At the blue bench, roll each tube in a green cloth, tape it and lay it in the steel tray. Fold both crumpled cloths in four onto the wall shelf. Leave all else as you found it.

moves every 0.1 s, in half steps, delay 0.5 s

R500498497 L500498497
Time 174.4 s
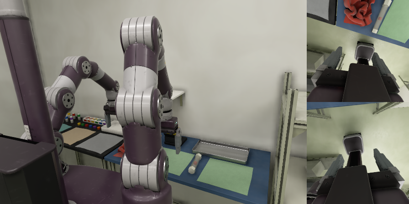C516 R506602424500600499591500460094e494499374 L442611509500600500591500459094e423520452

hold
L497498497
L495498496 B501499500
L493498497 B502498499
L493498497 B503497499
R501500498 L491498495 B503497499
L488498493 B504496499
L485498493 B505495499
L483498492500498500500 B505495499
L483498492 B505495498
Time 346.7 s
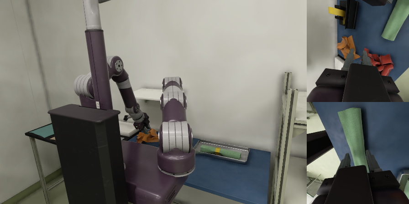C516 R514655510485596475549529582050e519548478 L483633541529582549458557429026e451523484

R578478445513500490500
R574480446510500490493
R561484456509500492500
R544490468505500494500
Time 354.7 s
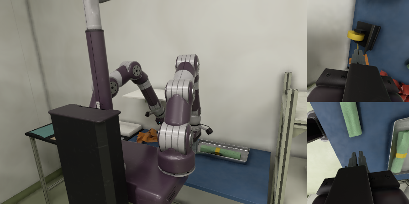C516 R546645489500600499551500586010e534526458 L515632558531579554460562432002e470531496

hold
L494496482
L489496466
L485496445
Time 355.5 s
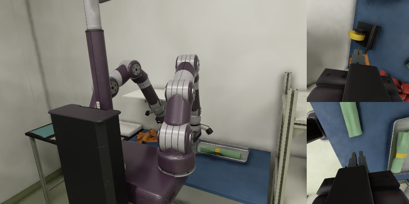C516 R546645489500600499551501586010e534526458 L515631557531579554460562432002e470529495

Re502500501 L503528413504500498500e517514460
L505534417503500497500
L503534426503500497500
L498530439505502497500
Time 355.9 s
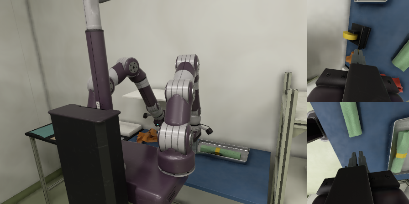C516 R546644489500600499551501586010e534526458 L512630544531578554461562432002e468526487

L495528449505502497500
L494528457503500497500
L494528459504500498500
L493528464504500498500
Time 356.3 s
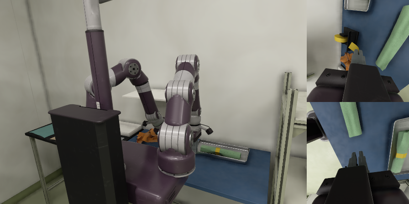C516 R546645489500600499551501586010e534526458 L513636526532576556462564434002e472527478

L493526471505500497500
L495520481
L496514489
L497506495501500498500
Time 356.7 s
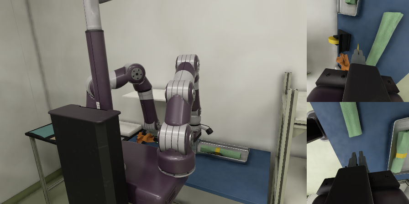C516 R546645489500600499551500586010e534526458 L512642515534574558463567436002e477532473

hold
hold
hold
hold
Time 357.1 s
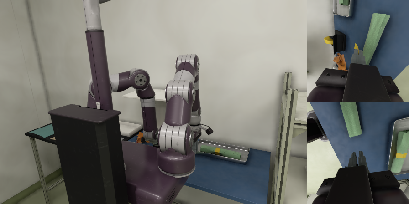C516 R546645489500600499551500586010e534526458 L511648509535571561464570438002e481538470

hold
L499500502
hold
hold
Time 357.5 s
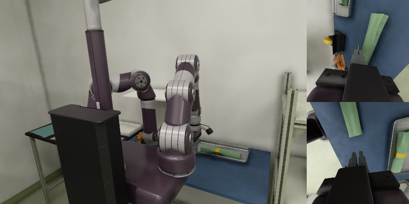C516 R546645489500600499551500586010e534526458 L511649508535571561465571439002e482539469

hold
hold
L497500495
L495504493
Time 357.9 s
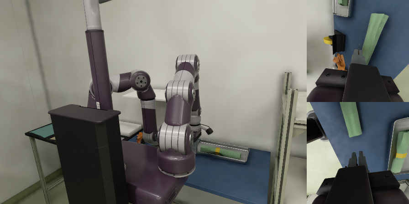C516 R546645489500600499551500586010e534526458 L511649509535571561464571439002e482539469

L493506492
L495508491
L493510489
L493510489
L495510491501500498500
L495510491
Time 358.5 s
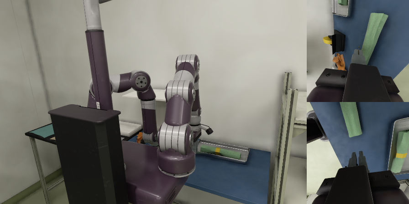C516 R546645489500600499551500586010e534526458 L511650508535571561465571439002e482540469

L493512492504500498500
L493512492
L496512492
L496512492501502498500
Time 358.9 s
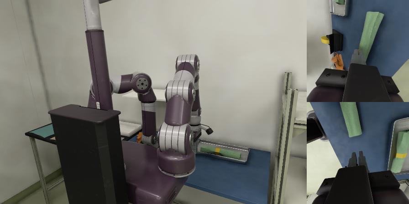C516 R546645489500600499551500586010e534526458 L509652506535571561465571439002e483542468

L497512495
L495512496501500498500
L497510497
L498508499
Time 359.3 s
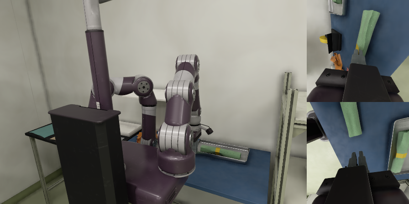C516 R546645489500600499551500586010e534526458 L509655505536569563465572440002e485545467

hold
hold
hold
L498500499500500500510
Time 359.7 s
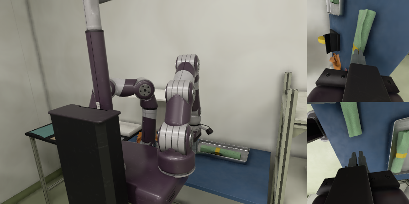C516 R546645489500600499551500586010e534526458 L508658503537569563466573441002e486549466

L498502499500500500507
L498502499
L498504499
L498504499500500500507
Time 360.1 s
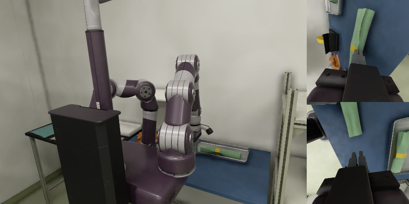C516 R546645489500600499551500586010e534526458 L508659503537568563466573441002e487550466

L498504499500500500511
L498502499
hold
L498500499
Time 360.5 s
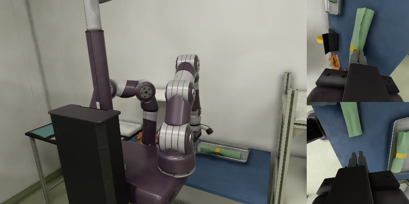C516 R546645489500600499551500586010e534526458 L508660503537569563466573441007e487551466

hold
hold
hold
L497496495
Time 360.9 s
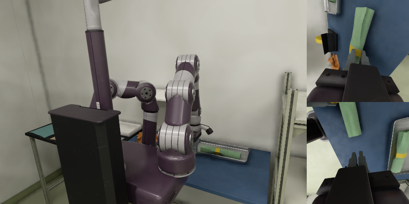C516 R546645489500600499551500586010e534526458 L508661503537569563466573441018e487551466

L495496493499500502500
L493494489497500503500
L492494488496500502500
L492492488495500503500
L492492488495500503500
L493492487492500504500
L493492487492500504500
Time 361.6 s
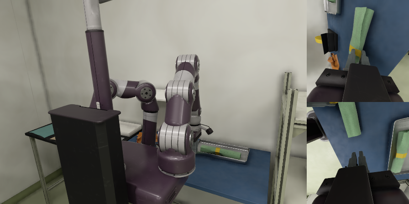C516 R546645489500600499551500586010e534526458 L508660503536569563465572440018e487551466

L492494491495500503500
L495496493496500502500
hold
hold
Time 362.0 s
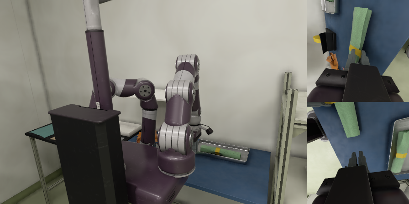C516 R546645489500600499551501586010e534526458 L506659500534572560464569438018e486548465

L498498499
hold
R496498499
R485500506499500502500
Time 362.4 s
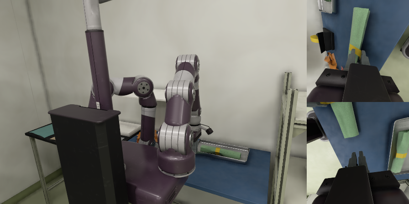C516 R546645489500600499551500586010e534526458 L505658498533575557462566435018e485545465

R470500515497500503503
R454502522495500503503
R443504529493500505496
R441506529493500505500
R443506526493500505489
R447508524493500505500 L498498499
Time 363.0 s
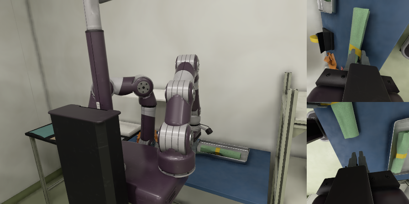C516 R544645490499600499551501586010e532526459 L505658498533576557462565435018e485545465

R448510523495500503500
R451512522
R454514519
R453516516
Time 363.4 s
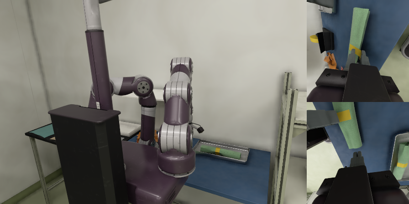C516 R533646496497600494551507586000e526530464 L505658498533576557462565435018e485545465

R457518515
R464520512
R471520510
R481518505
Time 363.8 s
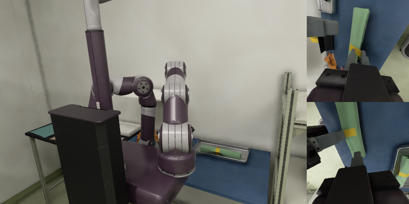C516 R523648501495599490551511585000e521533468 L505658498533576557462565435018e485545465

R489516501
R493514499
R496508499
R498504499
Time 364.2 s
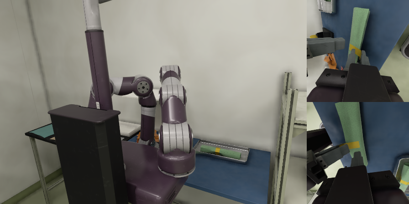C516 R515652504495599490551511585000e516537471 L505658498533576557462565435018e485545465

hold
hold
hold
hold
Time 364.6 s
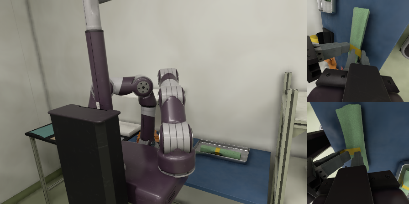C516 R512656505495599490551511585000e514540473 L505658498533576557462565435018e485545465

R500502497
R500506497
R498508499
R497508497
R497510497
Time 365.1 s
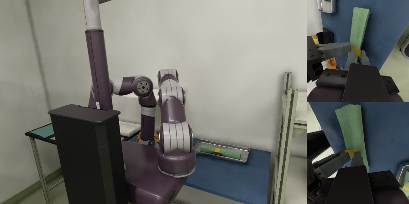C516 R512657505495599491551511585000e514541473 L505658498533576557462565435018e485545465

R500508497
R500506497
R500504497
R500498497
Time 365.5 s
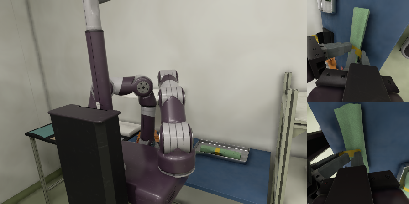C516 R511659505495599490551511585000e514542474 L505658498533576557462565435018e485545465

hold
hold
hold
hold
hold
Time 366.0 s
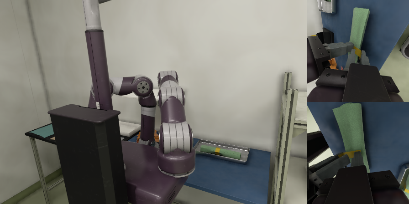C516 R511660505495599491551511585000e514543474 L505658498533576557462565435018e485545465

hold
R498502499
hold
R500504497
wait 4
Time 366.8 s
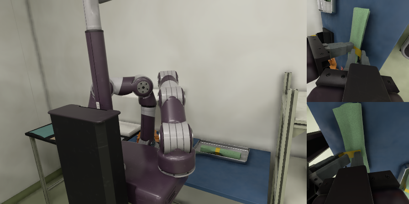C516 R511660505495599491551511585000e514543474 L505658498533576557462565435018e485545465

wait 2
L498500496499500502500
L498504493495500503503
L493506489491500505500
L492504488488500506500
L491502485487500507500
L491500482487500507500
L490498484488500508500
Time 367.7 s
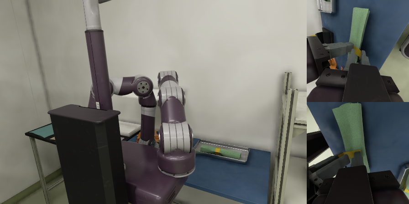C516 R511660505495599491551510585000e514543474 L505658498532576556462565434018e485545465

L490496487489500507500
L492492488489500507500
L492490491491500505500
R500506497 L492492494492500504500
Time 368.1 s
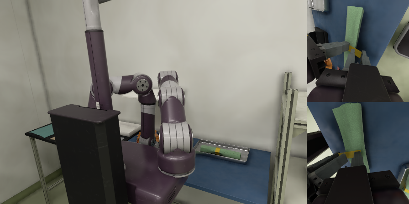C516 R511660505495599491551510585000e514543474 L503659496529582549459557429021e484543466

L494494495495500503500
R498504496
hold
R500504497
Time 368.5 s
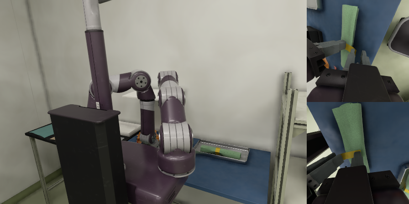C516 R511660505495599491551510585000e514543474 L501658493524587542456549424021e483539467

hold
hold
hold
hold
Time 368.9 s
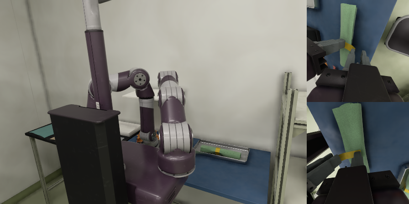C516 R511660505495599491551510585000e514543474 L501657492523589539455545423021e481537467

R500500497500500500510 L489492504
R501494496503500500509 L477486512
R503486497504500498500 L462478521499500502500
R505480497505498497505 L452474525
R505480494505498497500 L448472530
R508484493508500496516 L445470533499500502503
R512492489513500493500 L443468536496500502500
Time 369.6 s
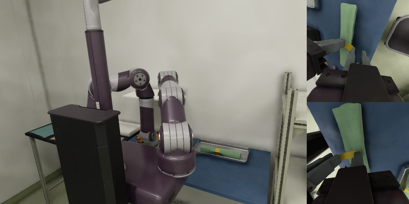C516 R511660505495599491551510585009e514543474 L500657493523589539455545423021e481536468

R514496486520500488516 L443468539495498503500
R511494480524500483500 L449470541495498506500
R507494475525500484500 L455472543495500506500
R504494475524500486515 L459474541493500505500
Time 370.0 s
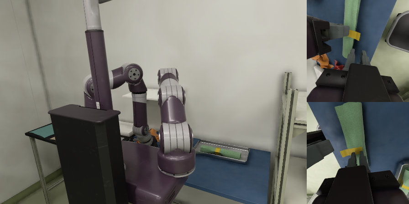C516 R512657504497600495550506586013e514539472 L491652498522590538455544423021e472531473

R503496477524500486500 L466476536493500505503
R504498483525500484500 L471478533493498505505
R504510488521500486500 L476482530492498507500e488484518
R505522494516502490503 L480486525490500510500e497484526
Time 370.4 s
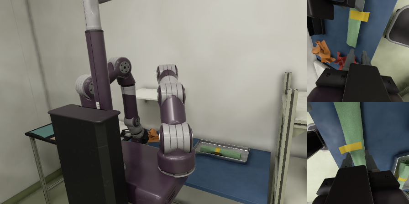C516 R515655501506599510550488586042e512534466 L478645508520592534454539421024e456522479

R506526499512502492500 L486492517491500508500
R503520500509500495500e496532479 L492496509493500505500
R500510497
R500504497503500500500 L496498502
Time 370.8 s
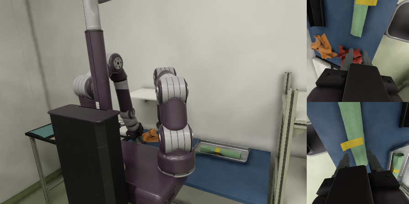C516 R516655498516595528547467582057e510540447 L471640515518594529453534418029e450519482

hold
R500498497
L501498498
hold
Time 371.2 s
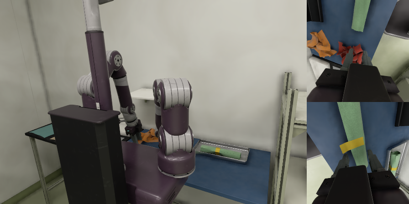C516 R516660498521591535546459579060e509547443 L469639518513596523451526417029e450517485

R503502500
R503506503498500499497
R503510505
R507512508501500498490e500510516
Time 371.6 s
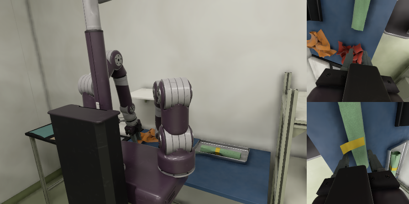C516 R516660498521591537546458578060e509548442 L468639519513597523451526417029e450517486

R508514509
R507512511501500498494
R507508508
R503506505500500500500
